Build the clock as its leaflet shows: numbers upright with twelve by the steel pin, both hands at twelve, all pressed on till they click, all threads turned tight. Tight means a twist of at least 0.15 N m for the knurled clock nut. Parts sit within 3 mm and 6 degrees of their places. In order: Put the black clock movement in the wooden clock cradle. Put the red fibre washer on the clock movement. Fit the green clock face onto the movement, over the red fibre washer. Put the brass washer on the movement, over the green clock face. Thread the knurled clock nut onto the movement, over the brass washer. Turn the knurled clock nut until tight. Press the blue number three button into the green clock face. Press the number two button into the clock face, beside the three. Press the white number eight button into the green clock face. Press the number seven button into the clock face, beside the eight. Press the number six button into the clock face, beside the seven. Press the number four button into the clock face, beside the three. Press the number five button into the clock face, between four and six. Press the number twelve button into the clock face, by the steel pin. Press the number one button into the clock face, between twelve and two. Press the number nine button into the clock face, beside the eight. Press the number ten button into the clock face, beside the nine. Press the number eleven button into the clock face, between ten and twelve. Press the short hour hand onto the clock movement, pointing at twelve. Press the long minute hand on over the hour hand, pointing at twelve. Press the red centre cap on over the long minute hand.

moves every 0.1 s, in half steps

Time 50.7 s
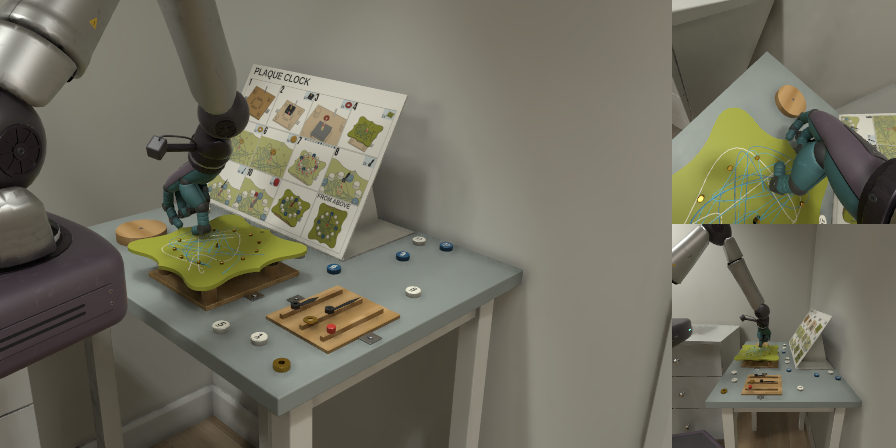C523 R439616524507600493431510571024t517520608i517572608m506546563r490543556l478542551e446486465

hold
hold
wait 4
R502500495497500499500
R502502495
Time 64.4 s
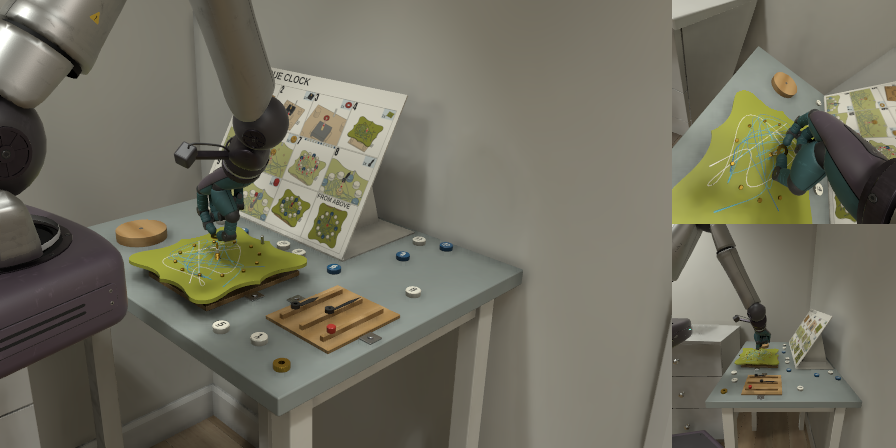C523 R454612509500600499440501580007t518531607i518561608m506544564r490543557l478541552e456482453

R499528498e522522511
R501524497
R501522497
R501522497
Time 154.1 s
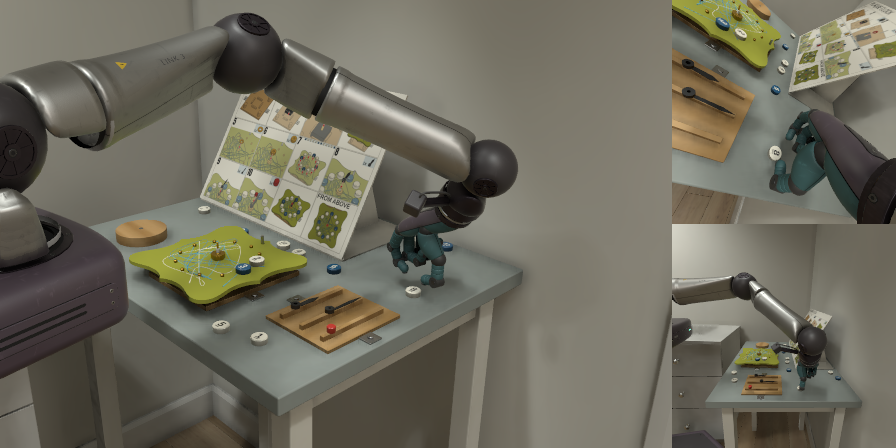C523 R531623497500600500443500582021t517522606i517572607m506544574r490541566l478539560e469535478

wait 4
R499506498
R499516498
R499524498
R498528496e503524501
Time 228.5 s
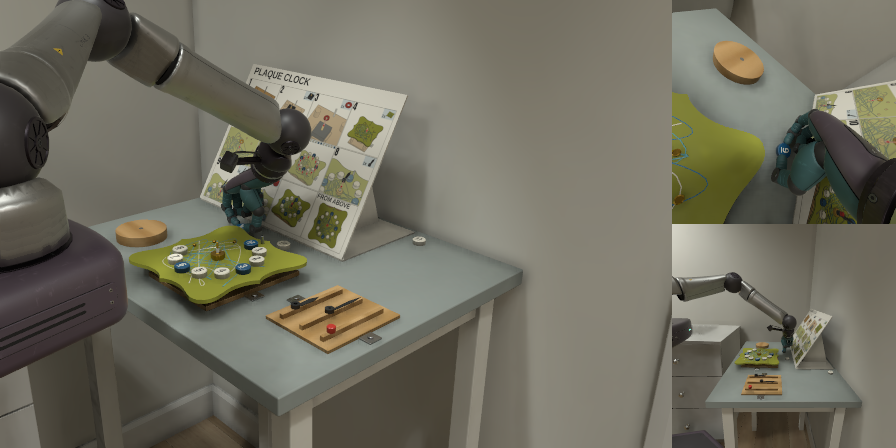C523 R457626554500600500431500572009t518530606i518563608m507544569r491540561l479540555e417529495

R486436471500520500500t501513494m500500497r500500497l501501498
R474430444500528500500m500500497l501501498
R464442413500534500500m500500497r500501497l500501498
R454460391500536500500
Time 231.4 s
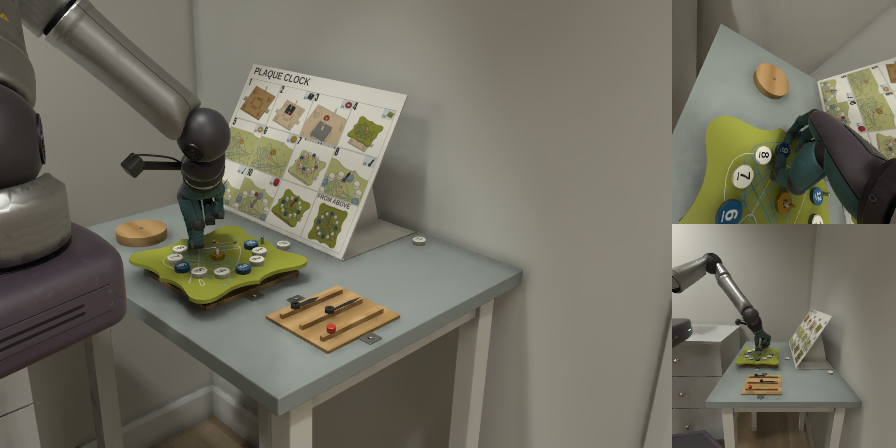C523 R442620520506600497467505594009t519530607i518562608m507545562r490543556l479542551e391506482

Re495516507
R501510497
hold
hold
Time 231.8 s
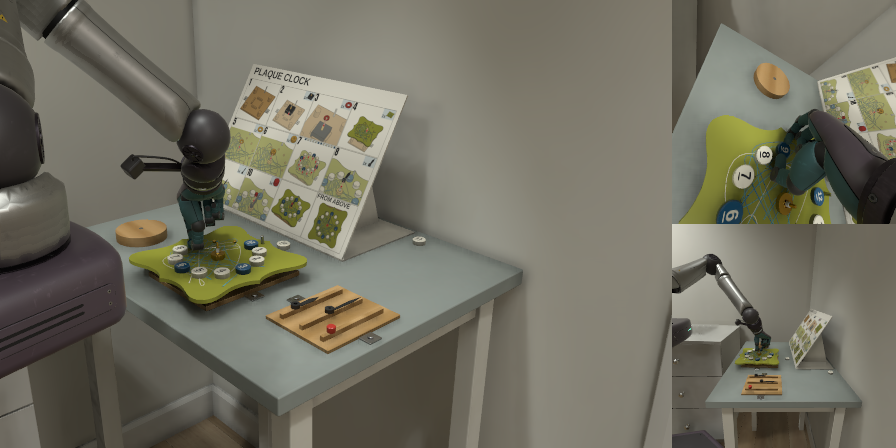C523 R442620520506600497467505594009t520530606i518563608m507545562r490543556l479542551e390507483

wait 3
R501510497500498500500
R499510498500494500500
R499510498500490500500
R499510498500484500500
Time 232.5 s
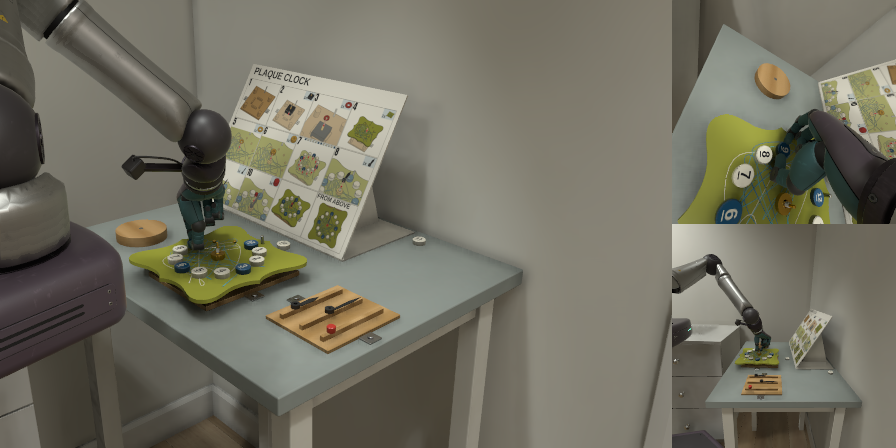C523 R442620521506600497464505593009t520530606i518563608m507545562r490543556l479542551e390508483

R499510498500482500500
R499510498500484500500t499512495
R499510498500488500500
R499510498500490500500
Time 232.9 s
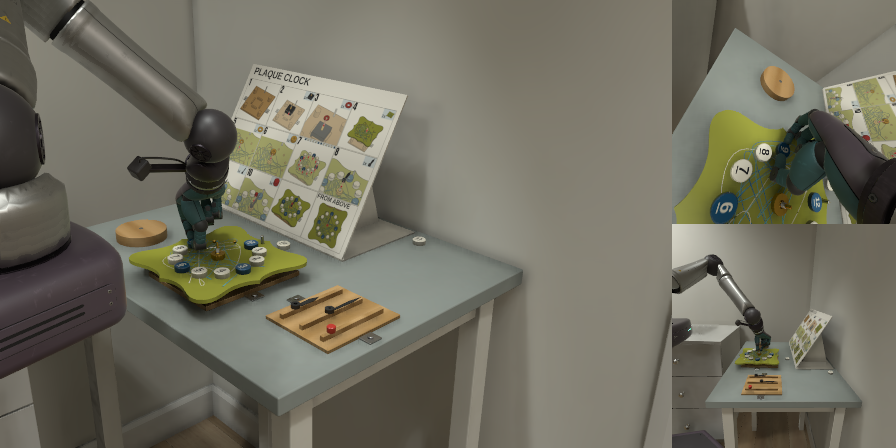C523 R442620521507600498457505590009t520530606i518563608m507545562r490543556l479542551e392508484

hold
hold
hold
hold
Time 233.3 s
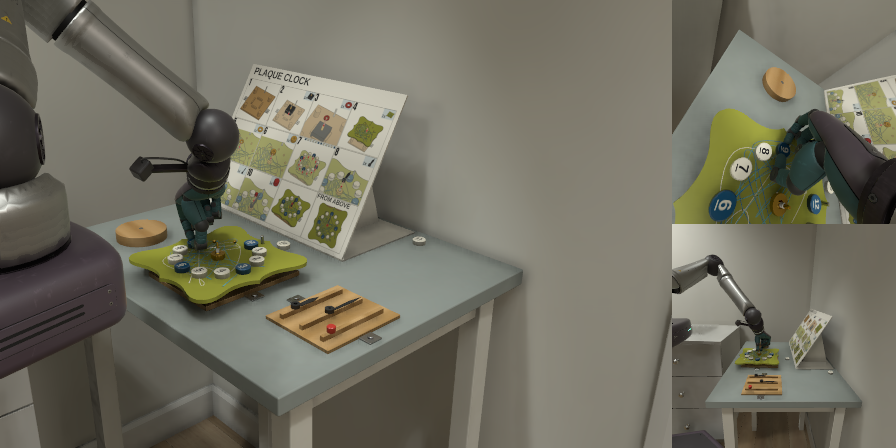C523 R442620521507600498454505589009t520530606i518563608m507545562r490543556l479542551e392508484

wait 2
R501504497
R501500497t498509497i502488495
R501498497t500503499i501496498
Rt500499500i500501500
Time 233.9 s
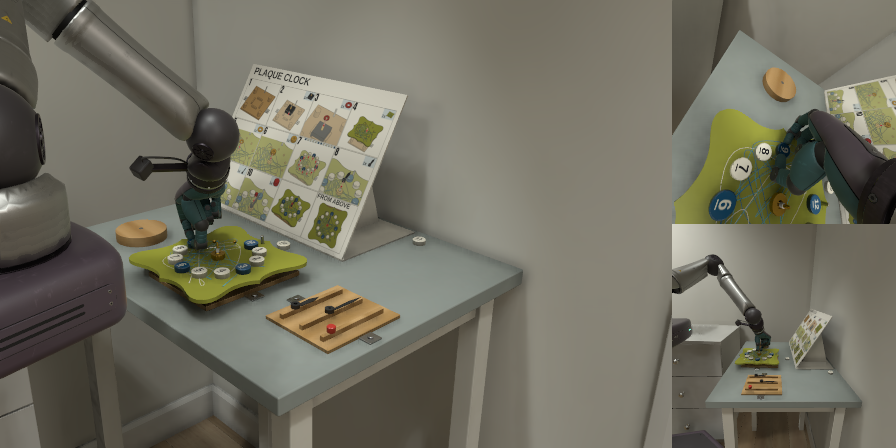C523 R442620521507600498454505589009t520530606i518563608m507545562r490543556l479542551e392508484

Rt500496500i500503500
Rt499494500i499505500
Rt498492501i499508499m500499505r500498503l500498504
Rt498497500i499505499m500499506r500497504l500499503
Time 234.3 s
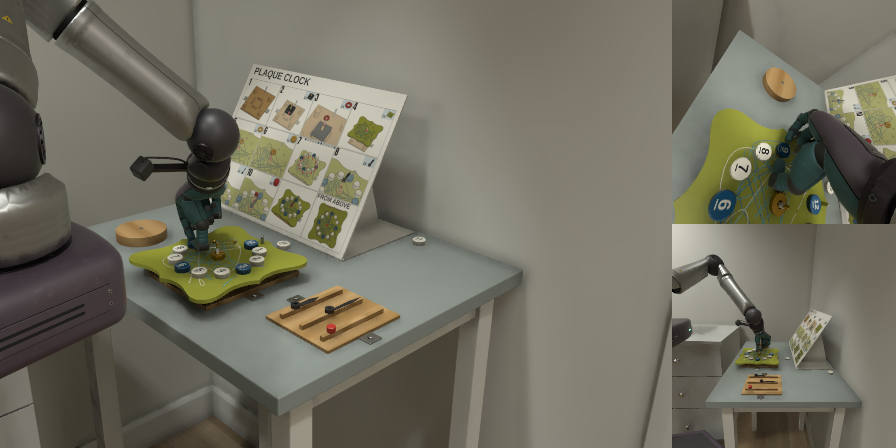C523 R442620521507600498454505589018t519523606i517569608m507544564r490542557l479541552e392508484

Ri500502500m500500507r500498506l500498506
Rm500500506
R502488499t499501500m500500505l500500503
R505480502500498500500t499499500i500501500r500500502l500500502
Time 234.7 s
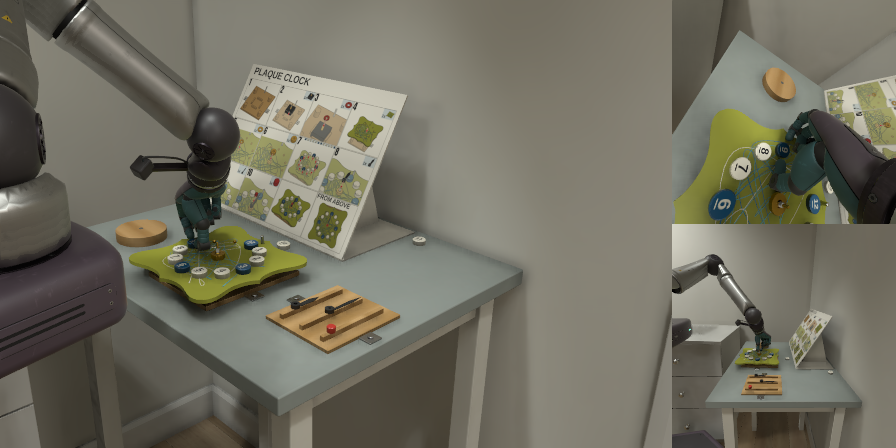C523 R442620521507600498454505589020t517523606i517571608m507544573r490540563l478540558e392508484

R525474512502494499500m500500502r500500502
R550476525505490497500r500500502
R579484541508484493500r500500502l501500501e553524526
R598490551510478493500e569538535
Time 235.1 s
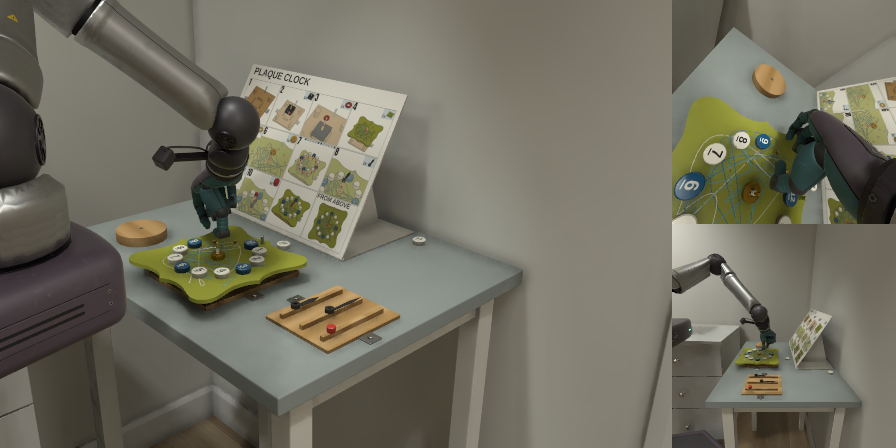C523 R451616526509600501448504586021t517522606i517572608m507544574r490540566l479539559e397508485

R608496557511474492500e580548538
R608500557511474492500
R600508550511476492500
R587514544511478492500
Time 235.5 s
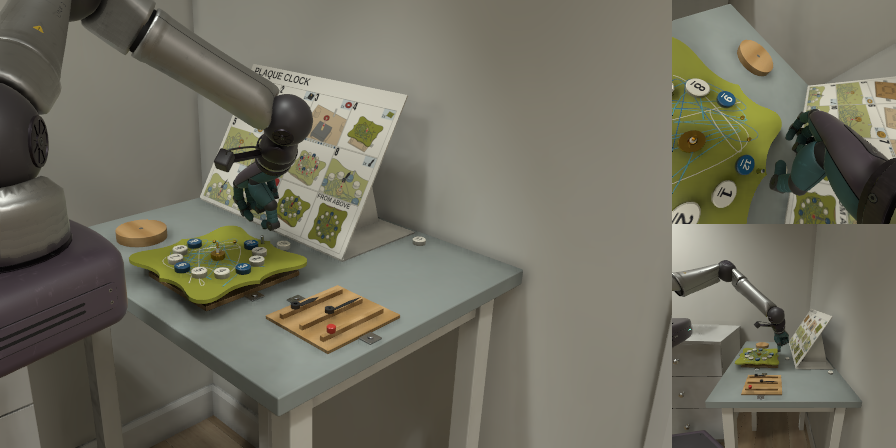C523 R469617536513599509436502577021t517522606i517572608m507544574r490540566l479539559e411515491

R568522533511482494500
R550528525509486495500
R530528513
R516524505504494498500
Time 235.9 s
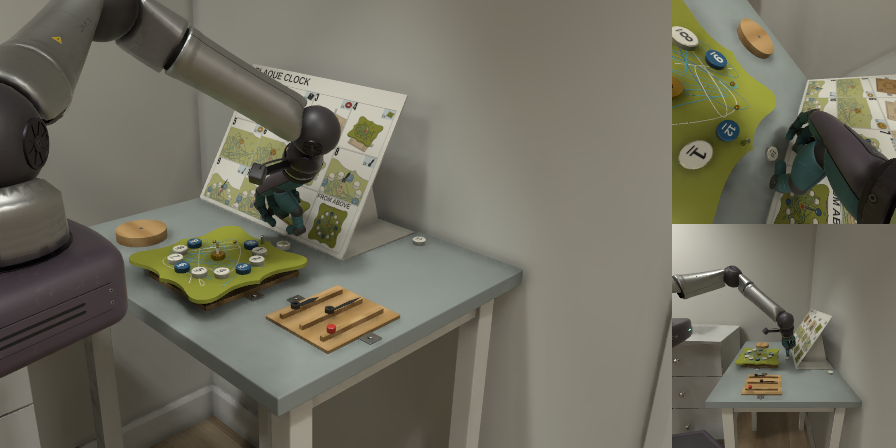C523 R477621540514598513431500572021t517522606i517572608m507544574r490540566l479539559e421522493

R505514502
hold
hold
R501500497
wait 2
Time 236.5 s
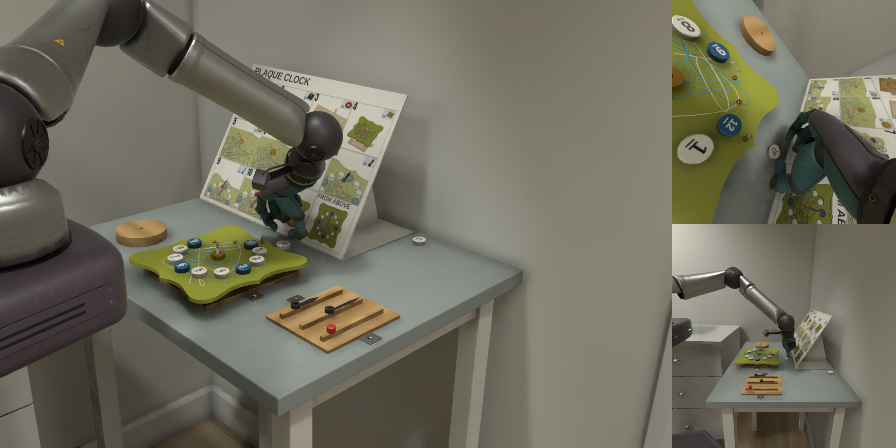C523 R477623540515598514430500571021t517522606i517572608m507544574r490540566l479539559e422524494

R501498497
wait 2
R501506497
R501514497
R499522498502500499500
R499526498
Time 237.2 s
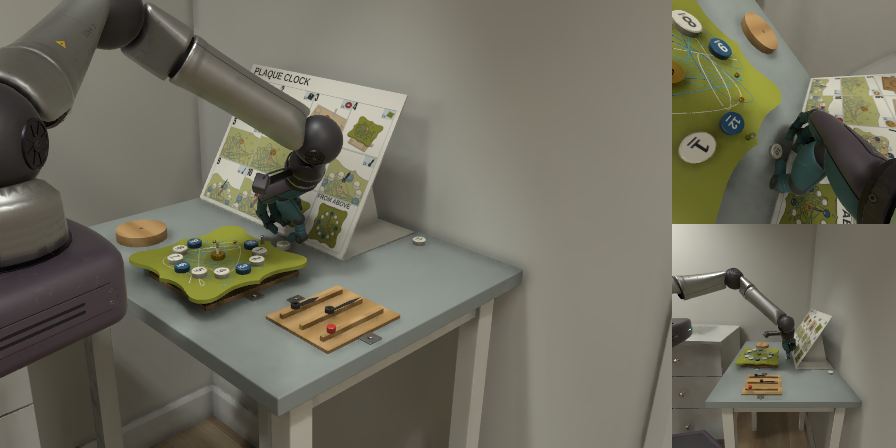C523 R477625540515598514430500571021t517522606i517572608m507544574r490540566l479539559e422525494

R499524498
R501520497t501505500i501495500
hold
R501504497i500495500
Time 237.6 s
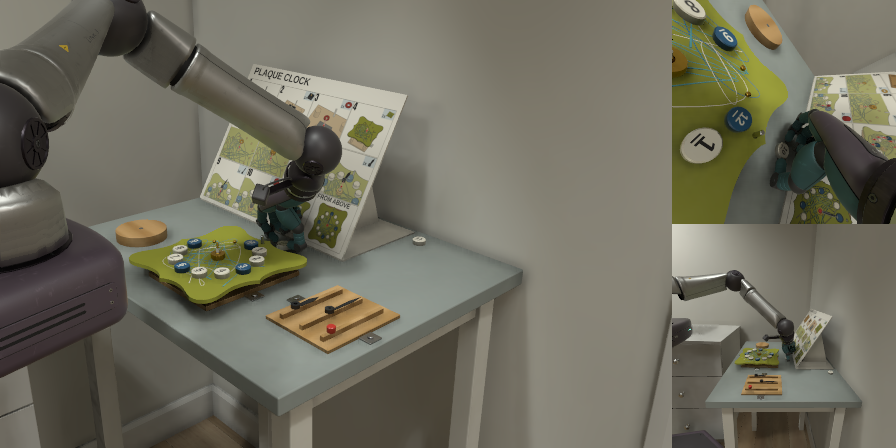C523 R477628540515598515430500571017t517524606i517569608m507544574r490540566l479539559e423527494

Rt500502500i500495500
Ri500495500
Rt500502500i501495500
Rt500499500i500499500
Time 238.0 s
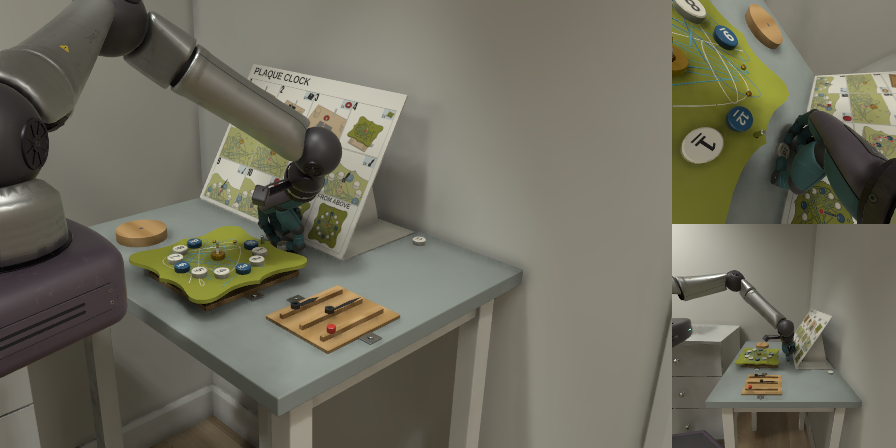C523 R477629540515598515430500571011t517527606i518563608m507544574r490540566l479539559e423527494

Rt500503499i500497498m500500499r500500499l500500499
Rt500506497i501494496m500500497r500500497l500500497
R501494497t501511496i502490495
R501486497t501512495i502488494m500500497r500500497l501500497
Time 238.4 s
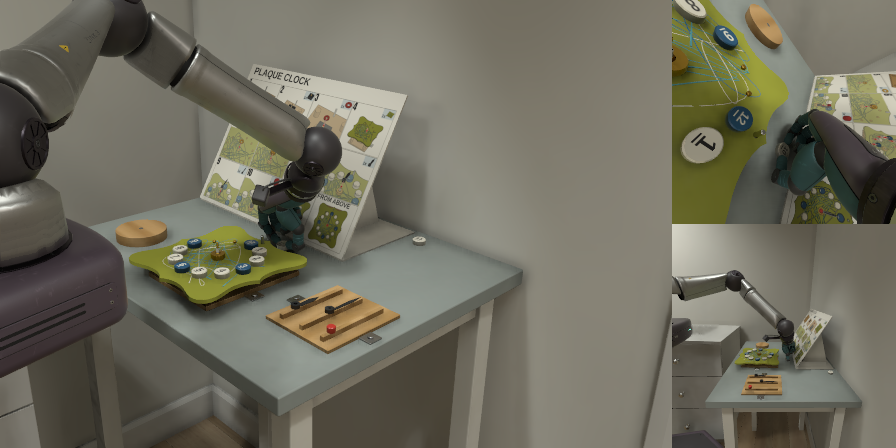C523 R477629540515598515430500571010t517529606i518563607m507544572r490540563l479539557e423527494

R498470496500498500500t501513494i503486493m500500497r500500497
R494454494500496500500t501513494i503485493m500500497r500500497l501501498e485476494
R479440486500490500500t501513494m500500497r500500497l500500498e475464491
R457432476500484500500m500500497r500500497l500500498e459454488
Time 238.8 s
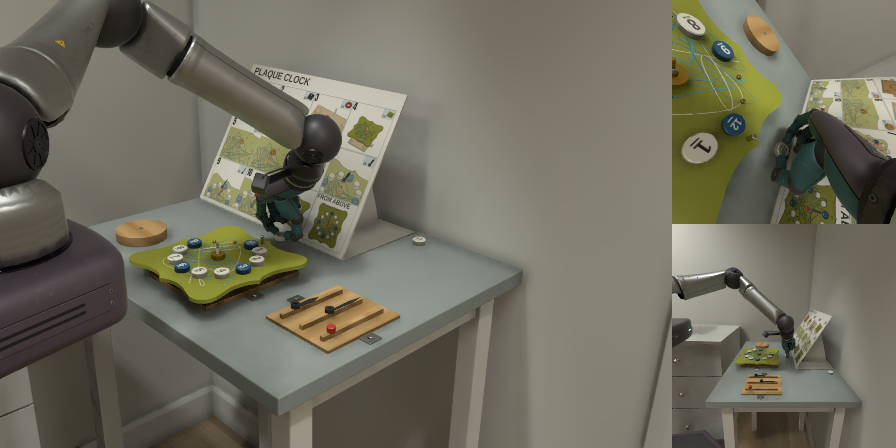C523 R476622540515598515428500570009t518530607i519563609m507544568r491540560l479540554e421523494

R434438463500478500500e448446483
R414456451500476500500m500500497r499501498l500501498e438450482
R408474448500478500500e435458481
R411488449500482500500e438468482
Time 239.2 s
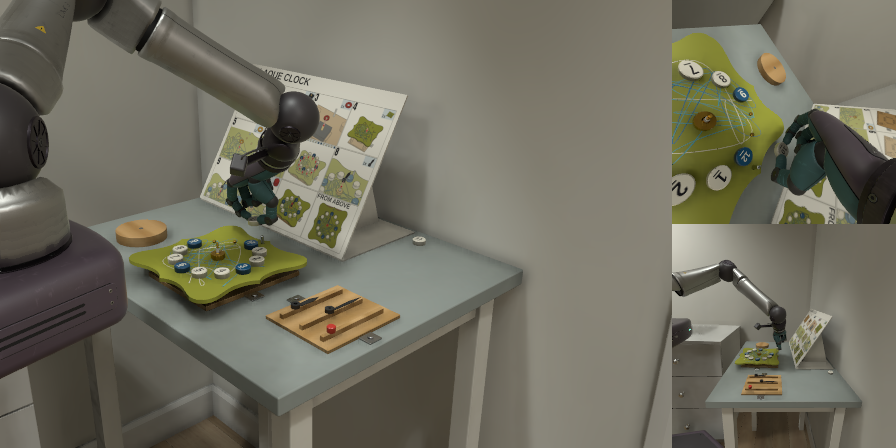C523 R464614533513598517420500560009t518530607i519563609m507544564r490541557l479541552e411515491

R423496455500486500500i502485491m500501498r500501499l500501499
R436498462498488501500
R452498469498490501500
R465498478r500502499
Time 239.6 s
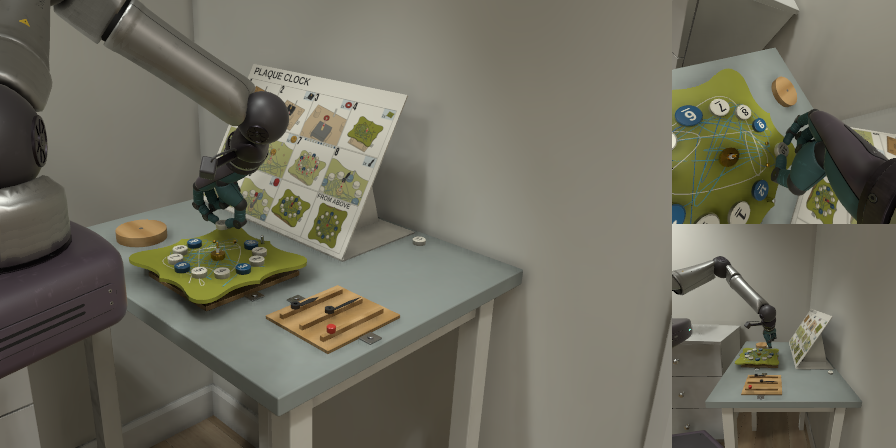C523 R452614527512598518416500554009t518530607i518563609m507545563r490541556l478542551e403510488

R478500485
R489500492501498502500
hold
hold
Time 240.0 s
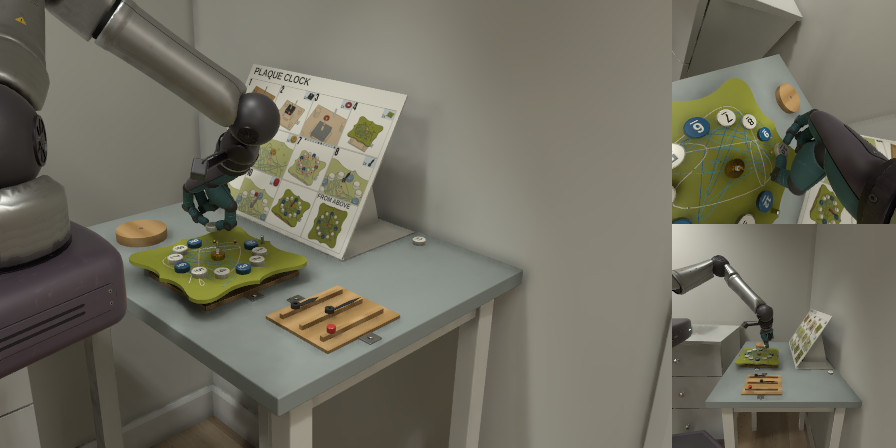C523 R449614525511598518415500553009t518530607i518563609m507545563r490543556l478542551e402510487

hold
hold
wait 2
R502508499496500502500
R502516499495498503500
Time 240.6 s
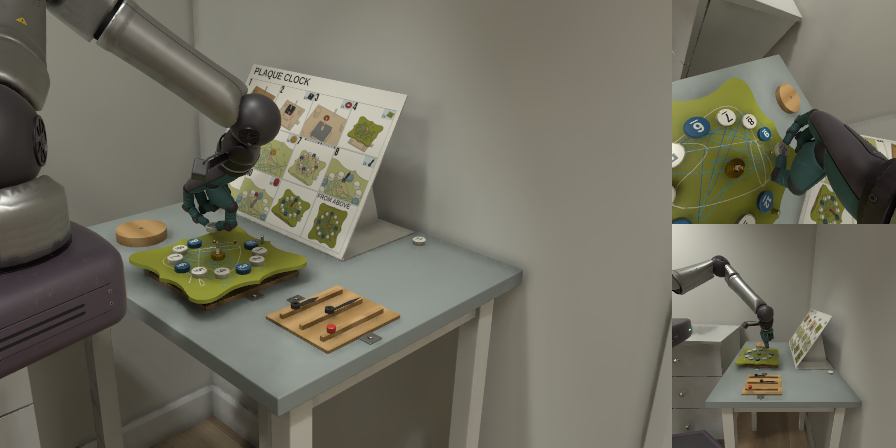C523 R449614525511598517415500553009t518530607i518563609m507545563r490543556l478542551e402510487

R502524499495498503500
R502524499495498503500
R501524497
R501520497
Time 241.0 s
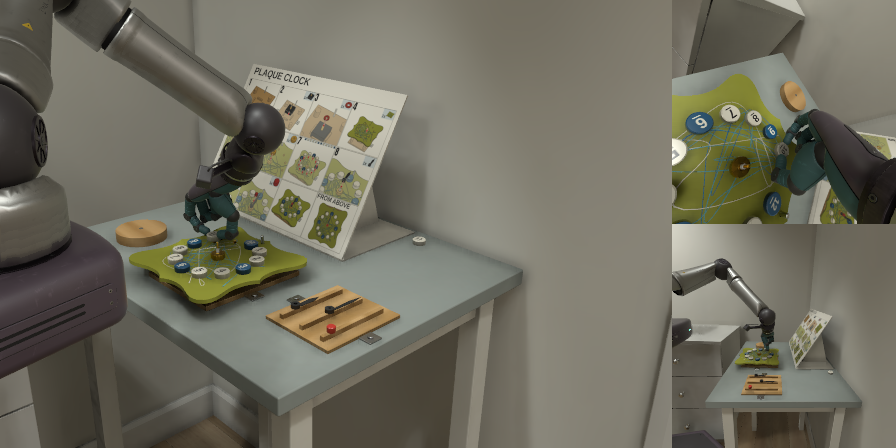C523 R449619525509599515414500552009t518530607i518563609m507545563r490543556l478542551e404513489

R501518497
R501516497
hold
hold
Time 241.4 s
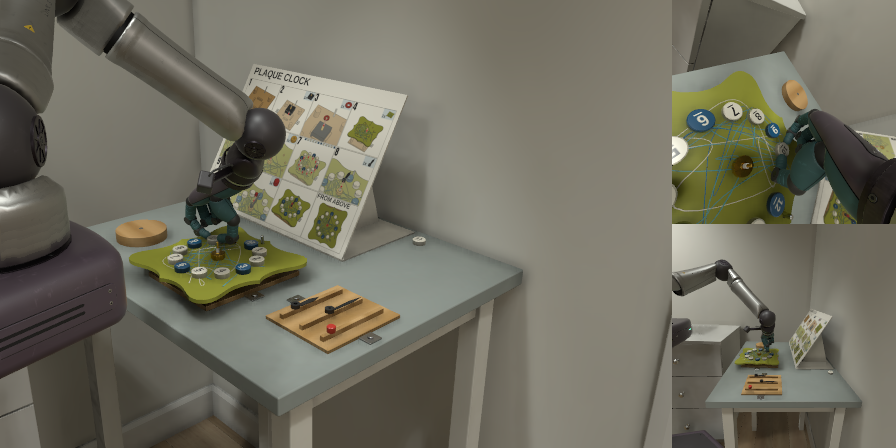C523 R450620526509598515414500552009t519530606i518563608m507545563r490543556l478542551e405514490

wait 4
R501504497
R501500497t500509496i502488494
R501498497t500503499i501496499
Rt500499500i500501500
Rt500496501i500503500
Rt499494501i499505500
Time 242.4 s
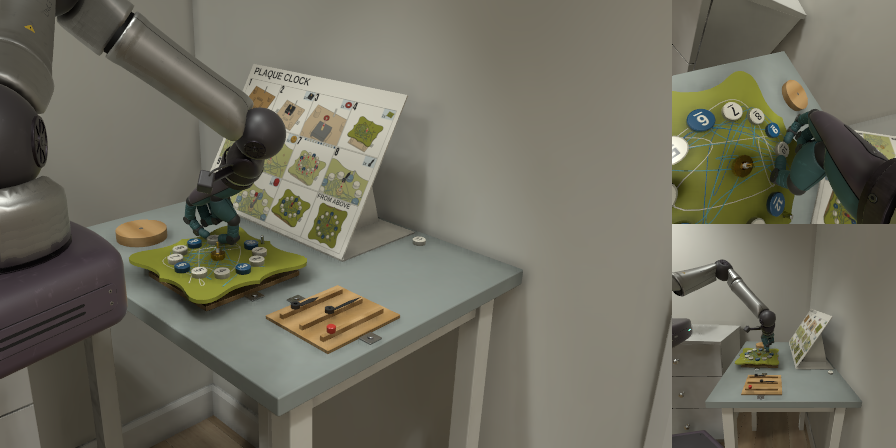C523 R450620526509599515414500552013t519527607i518565608m507545563r490543556l478542551e405514490

Rt498493500i498507499m500499505r500498504l500500503
Rt499497499m500499506r500499504l500499503
Ri499502500m500500506r500498507l501498506
Rt500501500m500500506
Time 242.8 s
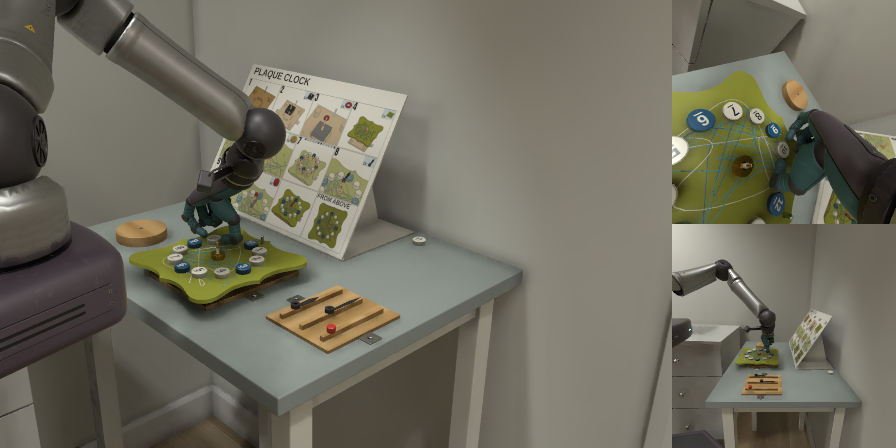C523 R450620525509599515414500552020t517523606i517571608m507544569r490541562l479540556e405514490

R501488497m500500505r500500503l500500503
R505478497500502500500t499499500i500501500m499499504r500500502l500500502
R527474490502506499500r500500502e505492497
R552476483502510499500m500500501
